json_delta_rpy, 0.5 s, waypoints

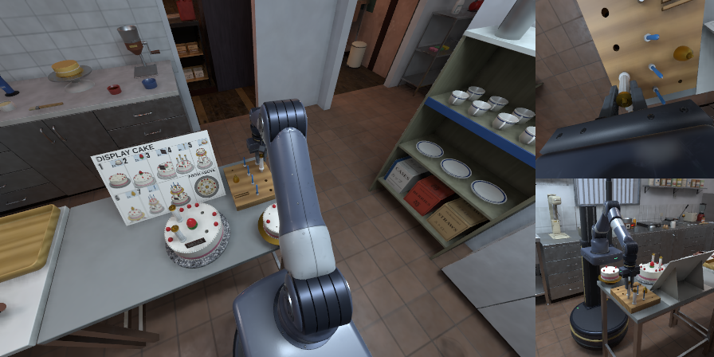R 653 -100 118, 0 0 -100, 0 100 0, 22. Base. Camera 14 124 779, 60 -24 -76, -37 -93 0

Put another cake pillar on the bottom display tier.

{"arm": {"position": {"x": -24.4, "y": 46.7, "z": 83.9}, "rotation": {"roll": 0.0, "pitch": 0.0, "yaw": 0.8}, "grip": 0.00}, "base": {"forward": 0.1, "left": 0.2, "turn_left": 0.0}}
